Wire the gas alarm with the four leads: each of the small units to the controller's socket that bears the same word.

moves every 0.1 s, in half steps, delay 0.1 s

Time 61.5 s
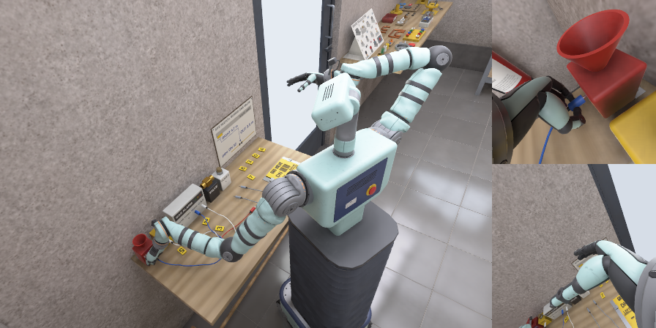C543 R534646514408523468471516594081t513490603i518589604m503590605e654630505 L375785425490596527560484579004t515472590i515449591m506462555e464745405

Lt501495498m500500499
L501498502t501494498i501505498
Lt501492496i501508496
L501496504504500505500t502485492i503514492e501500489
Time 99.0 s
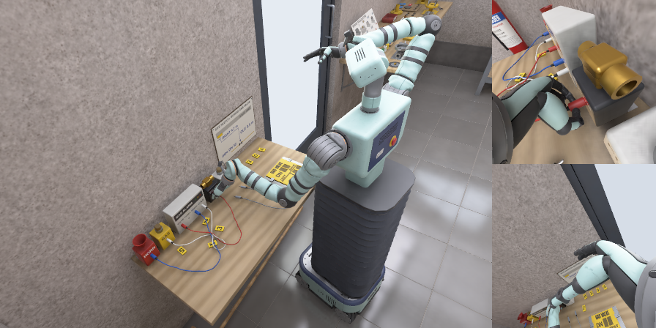C543 R559646565415523452454516587081t513490603i518589604m503590605e679630577 L435785510473589536555484582005t512472590i515447591m505462553e521755471

L502476498t500508501i499494500m500501504
L505456495498500502500t501508501i499494500m500502506
L520438485496498502500t501505500i499496500m500502506
L539428477496494502500m500500505e520508501
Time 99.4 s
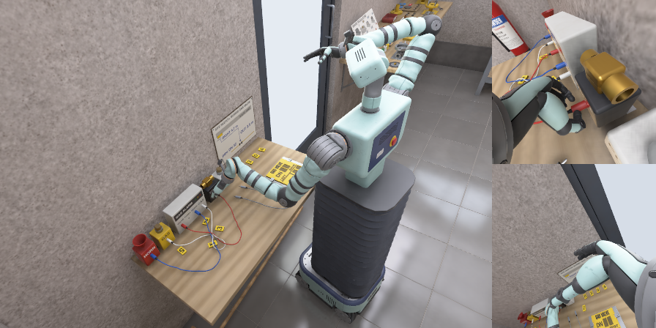C543 R559646564415523452454516587081t513490603i518589604m503590605e679630577 L436780509472589536555484582013t512478591i514442591m505463556e521755471

L567438489494490503500t501500500m500500504e533514504
L588456509492488503500e553518523
L596476528492488503500m500500502
L596490544492488503500
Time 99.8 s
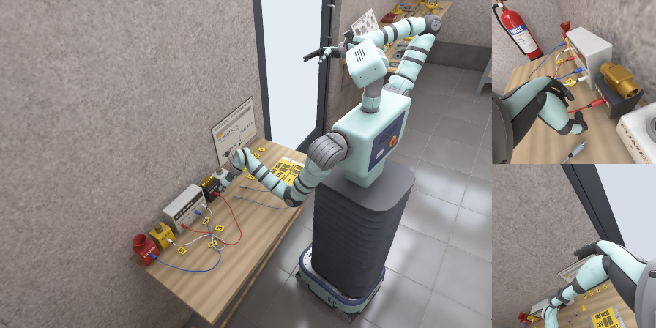C543 R559646564416523452454516587081t513490603i518589604m503590605e679630577 L452767508467590529549490586015t514480591i514441591m505464562e534759476

L595500552492488503500e559506533
L591508553492488503500e542504517
L581518550492488503500e534502514
L566528544494490501500e524500511
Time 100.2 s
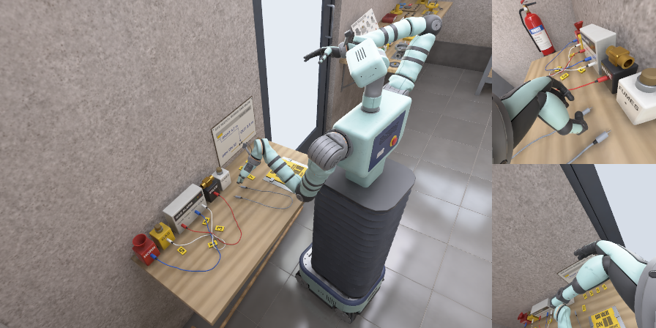C543 R559646565415523452454516587081t513490603i518589604m503590605e679630577 L472768519462590521542496591015t514480591i514441591m505464562e544760482

L540538531496492501500e508500501
L514542516496494501500e498500496
L501534506
L496520502
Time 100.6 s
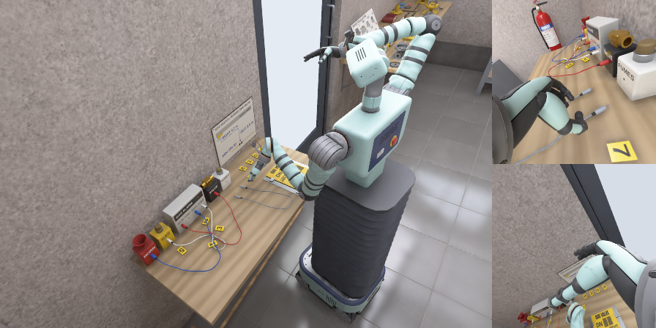C543 R559646564415523452454516587081t513490603i518589604m503590605e679630577 L479776525460590516537500593015t514480591i514441591m505464562e545760482

L498508500
hold
hold
hold
hold
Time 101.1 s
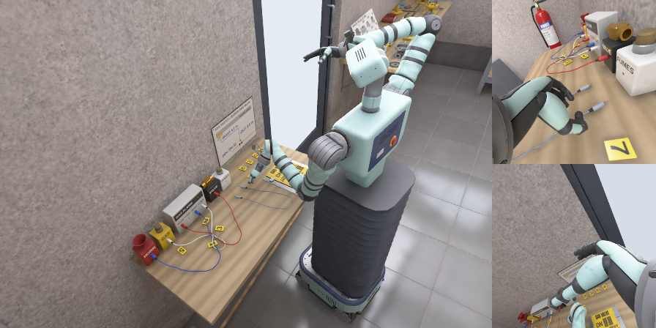C543 R559646564415523452454516587081t513490603i518589604m503590605e679630577 L479779525461591516537500593015t514480591i514441591m505464562e544760481

L488508500
L476520501
L466530500500498500500e480496503
L462536501e478496505
